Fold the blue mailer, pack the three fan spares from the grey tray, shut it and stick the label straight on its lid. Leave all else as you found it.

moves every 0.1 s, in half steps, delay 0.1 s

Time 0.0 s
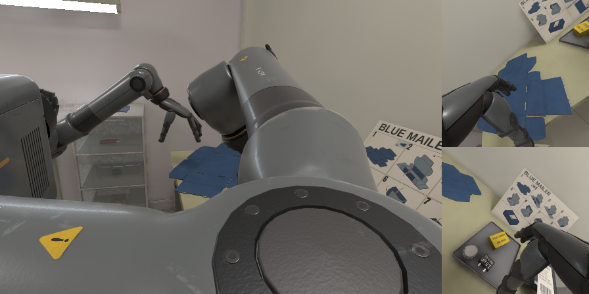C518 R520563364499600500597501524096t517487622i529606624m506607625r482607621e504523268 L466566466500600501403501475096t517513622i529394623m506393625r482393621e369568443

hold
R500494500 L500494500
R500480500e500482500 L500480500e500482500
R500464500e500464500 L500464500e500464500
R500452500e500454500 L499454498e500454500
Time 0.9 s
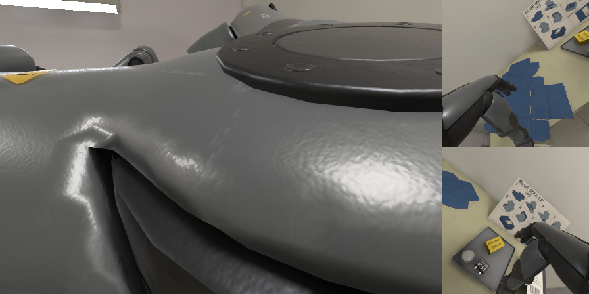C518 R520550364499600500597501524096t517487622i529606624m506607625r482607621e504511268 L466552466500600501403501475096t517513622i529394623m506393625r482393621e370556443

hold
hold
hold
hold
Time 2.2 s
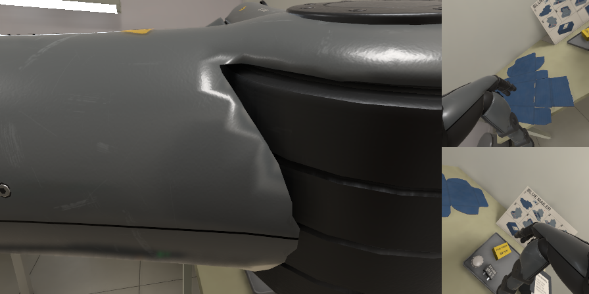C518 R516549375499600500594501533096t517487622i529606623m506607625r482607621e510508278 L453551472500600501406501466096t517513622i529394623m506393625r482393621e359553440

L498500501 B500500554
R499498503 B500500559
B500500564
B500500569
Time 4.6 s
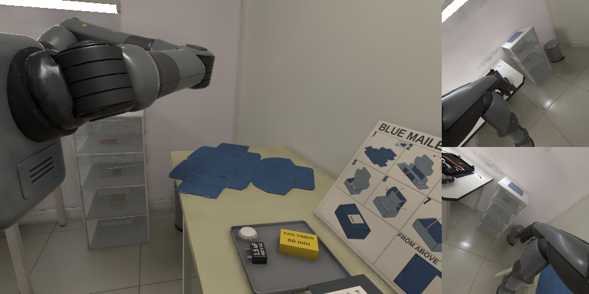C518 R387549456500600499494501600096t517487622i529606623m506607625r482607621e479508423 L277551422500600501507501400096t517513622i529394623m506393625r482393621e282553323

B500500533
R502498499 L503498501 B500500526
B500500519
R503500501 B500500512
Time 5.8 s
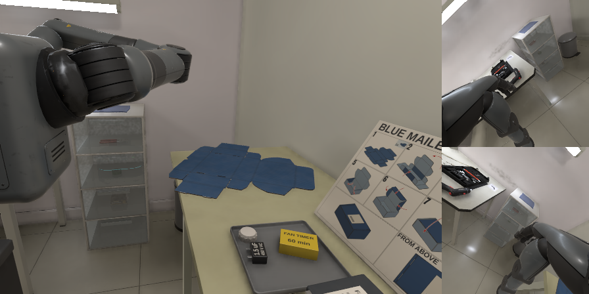C518 R369548471500600500482500598096t517487622i529606623m506607625r482607621e463508450 L263551424499600501519501402096t517513622i529394623m506393625r482393621e280553326

B563500500
B561500500
B558500500
B550500500
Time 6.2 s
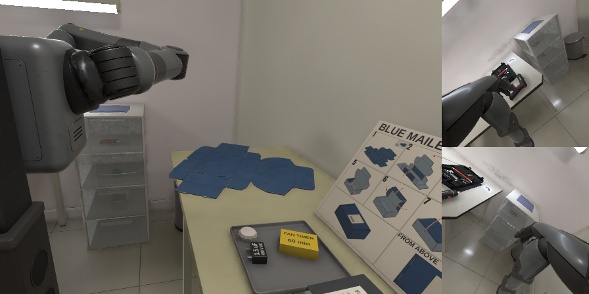C518 R364549498500600499482501598096t517487622i529606623m506607625r482607621e458508476 L258551451499600500519500402096t517513622i529394623m506393625r482393621e275553353

B539500500
B528500500
B517500500
B505500499
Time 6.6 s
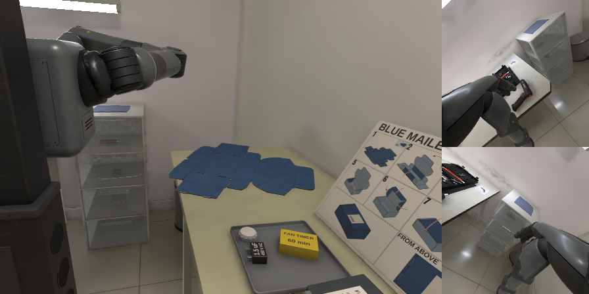C518 R360549516500600499482501598096t517487622i529606623m506607625r482607621e455508494 L255551469499600500519500402096t517513622i529394623m506393625r482393621e272553371

B499500494
B499500485
B500500474
R503502505 L503502505 B500500466
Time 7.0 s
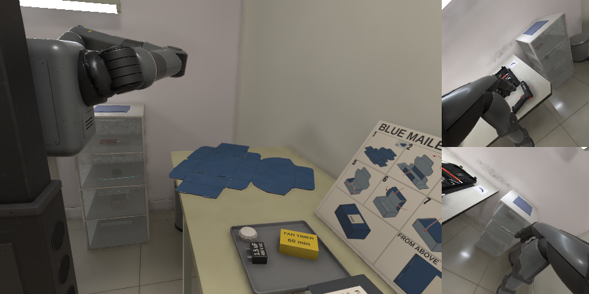C518 R362548516500600500483500599096t517487622i529606623m506607625r482607621e456508494 L256551471499600501518501402096t517513622i529394623m506393625r482393621e271553374

B500500458
R504500500 L503498501 B500500452
B500500445
B500500440
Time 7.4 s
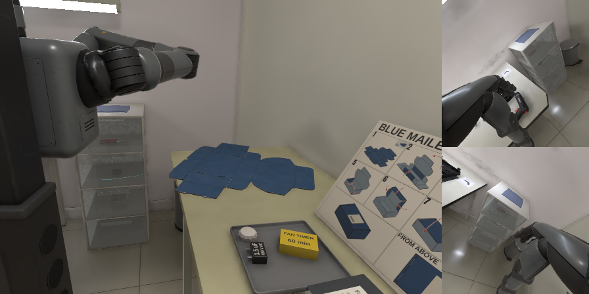C518 R378549519500600499495501600096t517487622i529606623m506607625r482607621e468508485 L266551487500600501506501400096t517513622i529394623m506393625r482393621e270553388

L501500502 B500500434
B500500428
R502500499 L503500501 B500500424
B500500421
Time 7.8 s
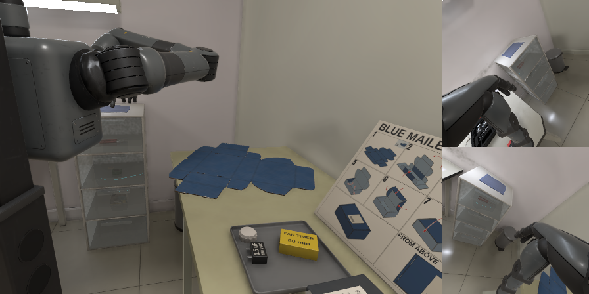C518 R403549518500600499515501599096t517487622i529606623m506607625r482607621e485508467 L287551509500600501486501401096t517513622i529394623m506393625r482393621e271553411

B500500419
B500500418
B500500417
B500500417
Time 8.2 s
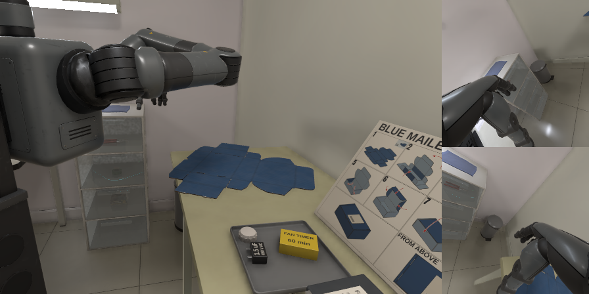C518 R432549510500600500538501592096t517487622i529606623m506607625r482607621e500508441 L318551529500600501462501407096t517513622i529394623m506393625r482393621e279553438

B500500419
B500500421
B500500424
B500500428
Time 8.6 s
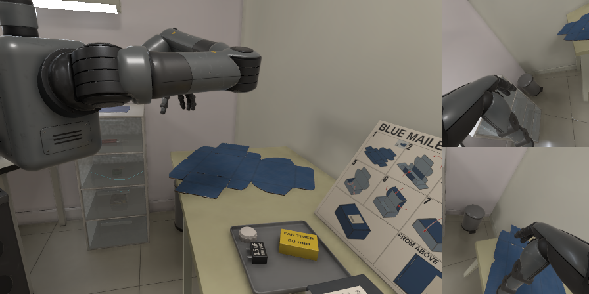C518 R460549496499600500560501580096t517487622i529606623m506607625r482607621e508508411 L354551542500600501441500419096t517513622i529394623m506393625r482393621e293553463

B500500432
B500500438
B500500445
B500500452
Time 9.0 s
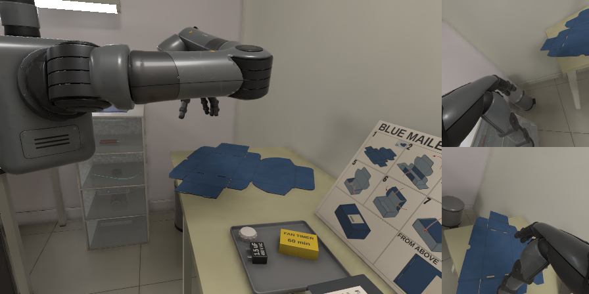C518 R479549478499600500575501566096t517487622i529606623m506607625r482607621e509508386 L385551545500600501426500433096t517513622i529394623m506393625r482393621e309553481

R498500501 B500500459
L496500500 B500500466
B500500475
R498498501 B500500483
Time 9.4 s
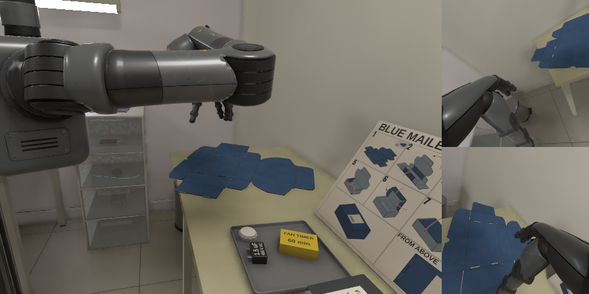C518 R489549465499600500583501556096t517487622i529606623m506607625r482607621e507508370 L404551544500600501418501443096t517513622i529394623m506393625r482393621e321553490

R497498504 L498500501 B500500492
hold
hold
hold
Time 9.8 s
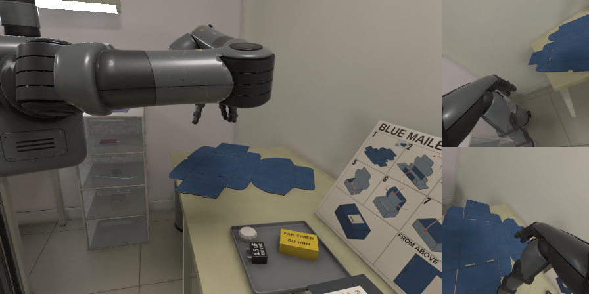C518 R491549462499600500585501553096t517487622i529606623m506607625r482607621e506508366 L409551543500600501416501446096t517513622i529394623m506393625r482393621e324553492

hold
hold
Lm500502500
Lm500519499r501511502
Lm500544486r504542495
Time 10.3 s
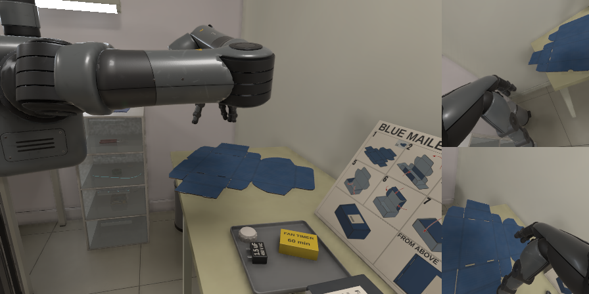C518 R491549462499600500585501553096t517487622i529606623m506607625r482607621e506508367 L409551543500600501416501446096t517513622i529394623m506394625r482393621e324553492

Li500501500m500556464r505563468
Lm500542457r504552450
Lm500519468r501525456
hold
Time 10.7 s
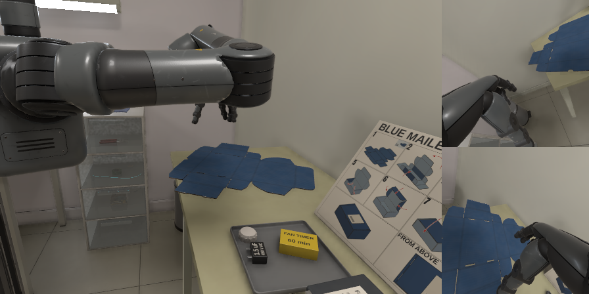C518 R491549462499600500585501553096t517487622i529606623m506607625r482607621e506508367 L409551543500600501416501446072t517513622i529395624m506454586r487459583e324553491

Lm500502493r500501493
Lm500500496r500500495
Rm500498500 Lm500500497r500499496
Rm500481499r501490501
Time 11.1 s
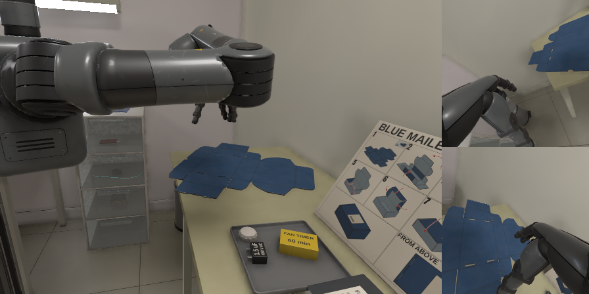C518 R491549462499600500585501553096t517487622i529606623m506607625r482607621e506508367 L409551543500600501416501446071t517513622i529395624m506456576r487461569e324553491

Rm500456486r504458495
Ri500499500m500444464r505437468
Rm500458457r504448448
Rm500481468r501476453
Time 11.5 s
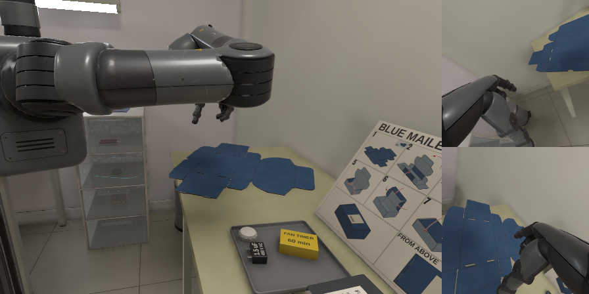C518 R491549462499600500585501553076t517487622i529605624m506554601r487552604e506508367 L409551543500600501416501446071t517513622i529395624m506456575r487460567e324553492

Rr500496476
Rm500498493r500500492
Rm500500496
R498500501m500500497
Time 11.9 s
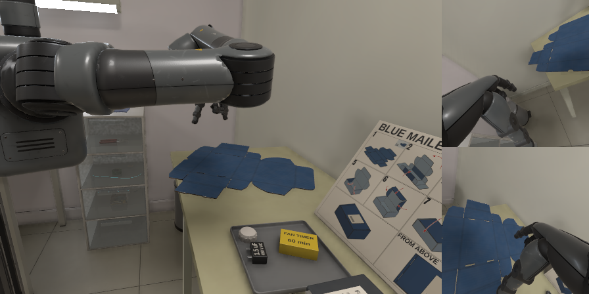C518 R491549462499600500585501553071t517487622i529605624m506544577r487540568e506508367 L409551543500600501416501446071t517513622i529395624m506456575r487460567e324553492

R493504503503502505500
R486508507506502513500
R475514512509504520500e500508500
R463518515513508527500e500508500
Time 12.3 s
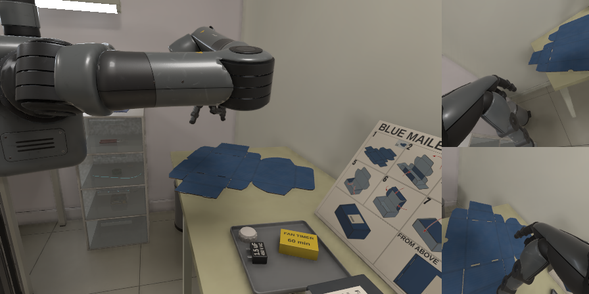C518 R489550464493600503585504552071t517487622i529605624m506544575r487540567e506509367 L409551543500600501416501446071t517513622i529395624m506456575r487460567e324553492

R452520521517512536500e502516499
R443520525521516545500e502522495
R435516526521520554500e502522495
R427510528521524563500e500528496
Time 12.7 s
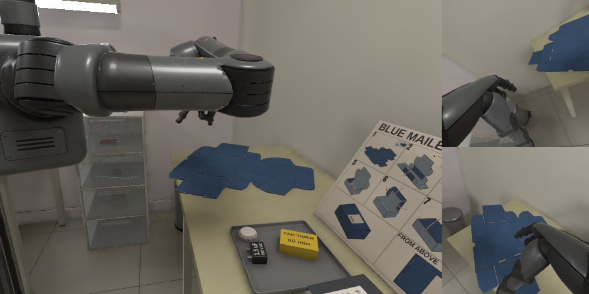C518 R477554469466592518586523545071t517487622i529605624m506544575r487540567e506512367 L409551543500600501416501446071t517513622i529395624m506456575r487460567e324553491

R423502534522530574500e498536496
R421492535520538584500e497538495
R428482534515544592500e497540493
R438468538510550601500e497538493
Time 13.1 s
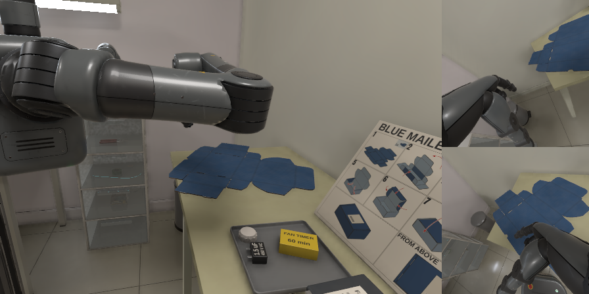C518 R459552477430557544571564531071t517487622i529605624m506544575r487540567e506519366 L409551544500600501416501446071t517513622i529395624m506456575r487460567e324553491

R454458539506554610500e494542492
R473452542499560620500e491550491
R498452543493564625500e490550489
R522458542488566632500e488552488
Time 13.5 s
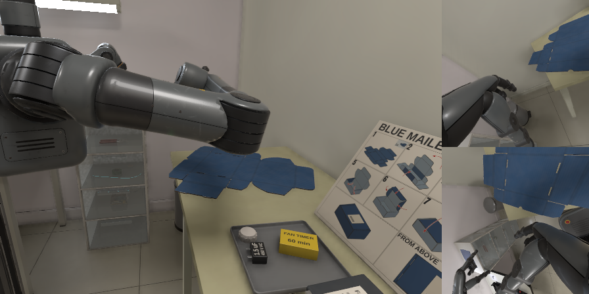C518 R451541488435495576508599513071t517487622i529605624m506544575r487540567e505528365 L409551544500600501416501446071t517513622i529395624m506456575r487460567e324553491

R536468538486562633500e486552489
R530476530492554623500e482556491
R523484520500548611500e479560492
R525490510501548610500
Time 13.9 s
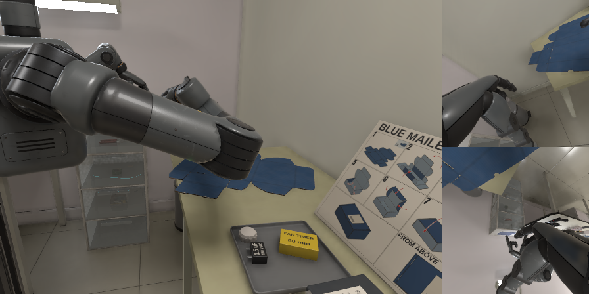C518 R459533496495467594430568520071t517487622i529605624m506544575r487540567e502538363 L409551543500600501416501446071t517513622i529395624m506456575r487460567e324553492

R532502502501546610500
R537518494501546610500e467562491
R540532486501544608500e467556491
R541542478501544608500e467552491
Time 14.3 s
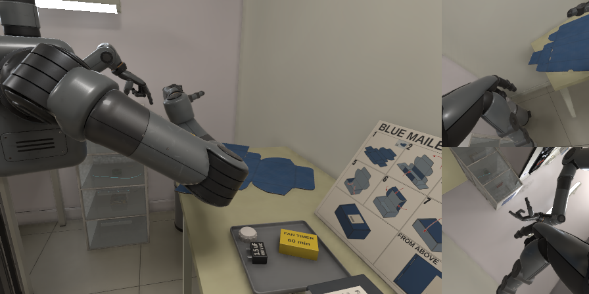C518 R468536496550487586413498550071t517487622i529605624m506544575r487540567e497550361 L409551544500600501416501446071t517513622i529395624m506456575r487460567e324553492

R538554473500544602500e465550492
R531564468502546597500e465548492
R526570461501546590500e465544492
R517570457500544584500e465540492
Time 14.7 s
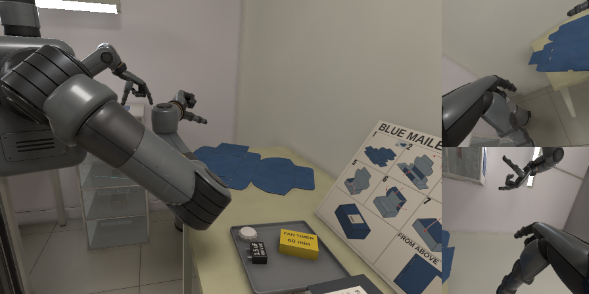C518 R477550489567534565457446572071t517487622i529605624m506544575r487540567e490561359 L409551543500600501416501446071t517513622i529395624m506456575r487460567e324553492

R510572451500544580500e465536492
R503570450500544569500e466532494
R497566451498542561500e467528496
R490560451497540555500e470526497
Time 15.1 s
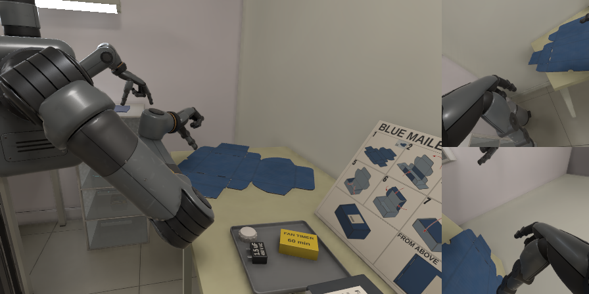C518 R478567478555570545517438577071t517487622i529605624m506544575r487540567e483569357 L409551543500600501416501446071t517513622i529395624m506456575r487460567e324553492

R489554454496538548500e474522497
R487546458497534539500e477518498
R486536462498528532500e479516499
R489532468495524527500e481514498
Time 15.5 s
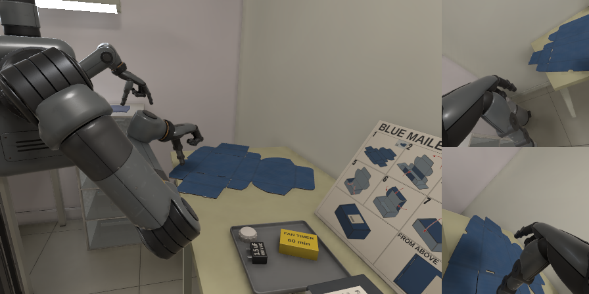C518 R475578468538587531556452568071t517487622i529605624m506544575r487540567e477573356 L409551544500600501416501446071t517513622i529395624m506456575r487460567e324553492

R490524474496518520500e487510500
R491516482498514514500e491506500
R495510489497508508500
R497504495499504503500
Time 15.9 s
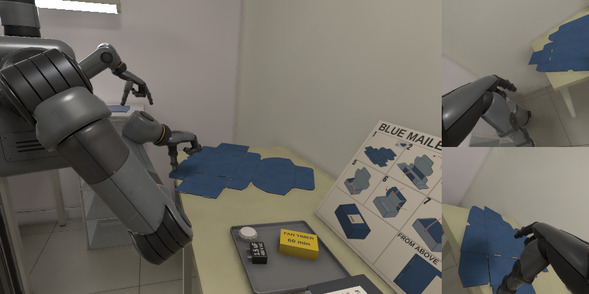C518 R473583463529592525570462560071t517487622i529605624m506544575r487540567e474576355 L409551543500600501416501446071t517513622i529395624m506456575r487460567e324553492

hold
hold
R500502500497500504500t500501500i500497501 L541514498498502501500t500499500i500503501
R500506500494500505500t500506502i499488502 L583526498499504503500t500494502i499512502
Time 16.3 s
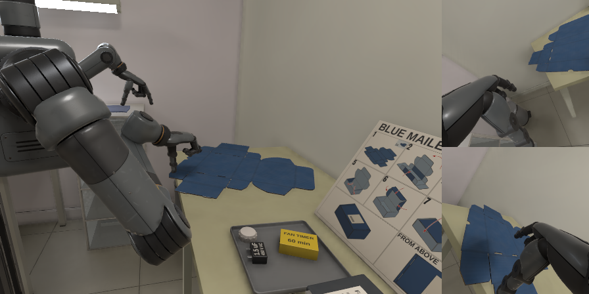C518 R472584462528593524571463560071t517487622i529605624m506544575r487540567e473576355 L410551543500600501416501446071t517513622i529395624m506456575r487460567e324553492

R501510502494500505500t500512502i499484499 L599532499499506503500t500488502i498516499
R503510501494500507500t500514501i499487497 L601532498499506503500t500486501i499513497
R500508500496500506500t500510500i499489491 L600530497499506503500t500490500i499510491
R498506501496500506500t500508495i499489486 L598528496500506500500t500492495i499511486
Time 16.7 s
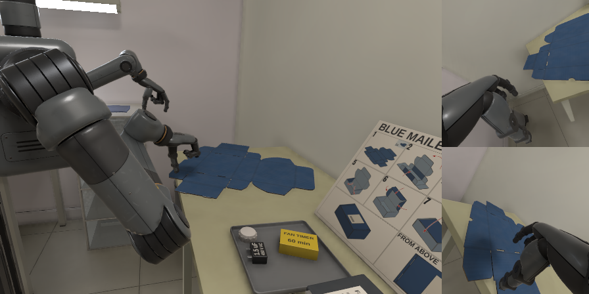C518 R472586462524595520573469561049t517500624i527588622m506544575r487540567e472577356 L431558543497600499414497450049t517500624i527412622m506456575r487460567e332548502

R498506501494500507500t500511487i500495493 L598530496500506500500t500489487i500505493
R498508501494500507500t500511485i500497493 L598532498498504501500t500488485i500504493
R501508502495500504500t500508494i500498499 L600532497498504501500t500492494i500502499
R500508500495500504500t500508503i499488494m500500497r500500498 L599530495500506500500t500492503i499512494m500500497r500500497
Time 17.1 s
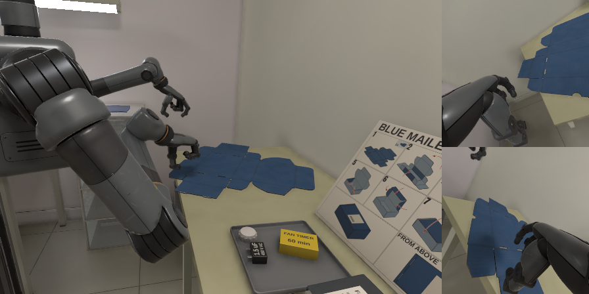C518 R472588462519597517574475562032t517513611i527579611m506544575r487540567e472577357 L452565543495600498412495453031t517486611i527421611m506456575r487460567e346544512

R500508500496500506500t500501498i500499499m500500499r500500499 L599530495500506500500t500500498i500501499m500500499r500500499
R500510500494500507500t500504496i500496498 L599530495498506501500t501496496i500504497
R500510500495500504500t500497494i501506501m500500502r500500501 L600532497498506501500t500503494i501494501m500500502r500500502
R498508501495500504500m500500501 L600532497501506502500t500502497m500500501r500500501
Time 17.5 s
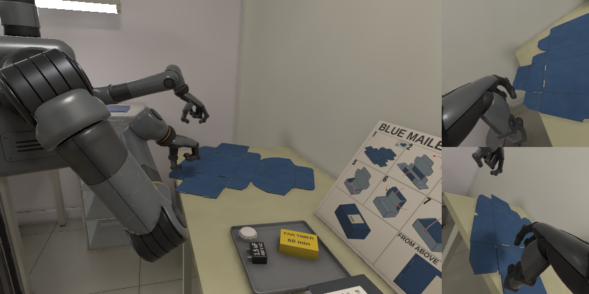C518 R472590462515598513575480563024t517518610i526574609m506544574r487540566e471577358 L473572542493600497410492457024t518482610i526427608m506456574r487460566e366546516

R498508501496500506500 L599530495501506502500
R500508500496500506500i500501500 L599530495500506500500i500499500
R500512500 L599532495498506501500
R500512500498500501500 L599532495
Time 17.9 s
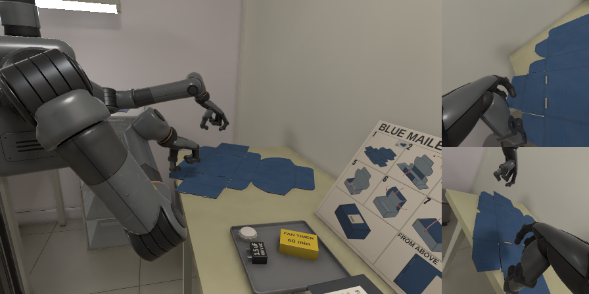C518 R471592462511599510576485564030t517515608i527578609m506544575r487540567e470578359 L494579542491600496409490461029t517485608i527422609m506456575r487460567e387548515

R500512500 L601530494500506500500
R500512500e505496496 L597530494501506502500
R500512500 L592530494499504503500
R500512500498500501500 L586532495498504501500
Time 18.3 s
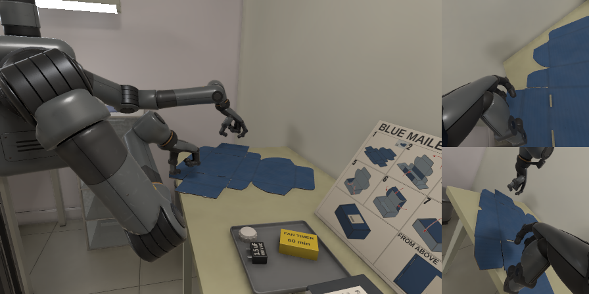C518 R471594462511599510576485564030t517515608i527578609m506544575r487540567e470578358 L514586541488599495407487464029t517485608i527423609m506456575r487460567e410544508

R499512498 L564538494500504500500
R499512498 L538546495
R500508500501500502500 L515538499
hold
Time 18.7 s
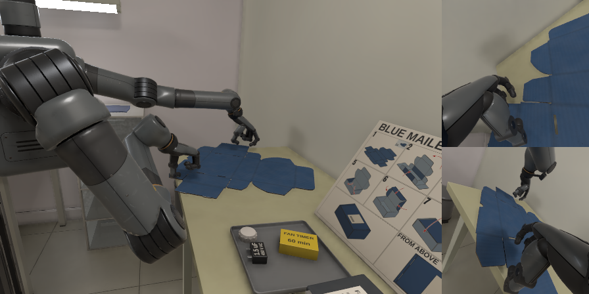C518 R471597462511599509576486564030t517515608i527578609m506544575r487540567e470578358 L526595540487599495407486466029t517485608i527423609m506456575r487460567e430535494

R500500500 L503502501
hold
hold
hold
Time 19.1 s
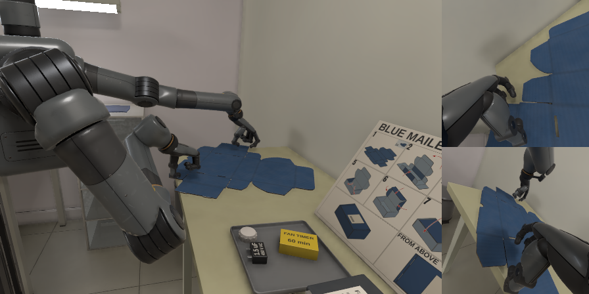C518 R471597462510599509576486564030t517515608i527578609m506544575r487540567e470578357 L526596540488599495407487466029t517485608i527423609m506456575r487460567e432534492

hold
R498514501 L496514506502500499500
R498526501499498498500 L495528509
R500524500 L498528501500502500500e520482482
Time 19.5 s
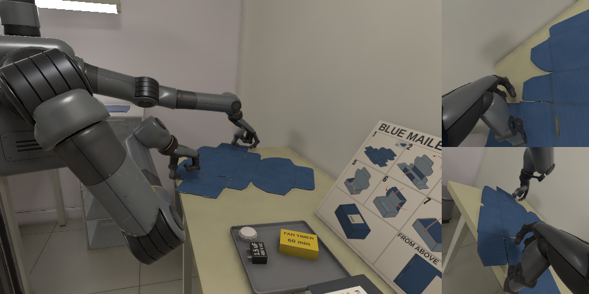C518 R471599462510599509576486564030t517515608i527578609m506544575r487540567e470578357 L526598541488599496407487466029t517485608i527423609m506456575r487460567e432534492

R500516500 L501518497e509484496
R504510498 L491514500498500501500e486508518
R511506495 L485506505498498501500e464532531
R521506483500498500500 L472502516500498500500e444550546
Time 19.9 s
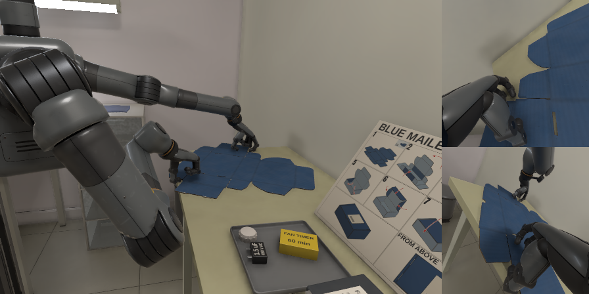C518 R472602462511599509575486564030t518515608i527578609m506544575r487540567e470578356 L525601540488599495406487467029t517485608i527423608m506456575r487460567e433532491

R530504470t499500500 L463502520
R534504464500496500500 L457500516i500500501
R530504466t498500500 L456500510
R531504468500496500500 L458500509i500500501
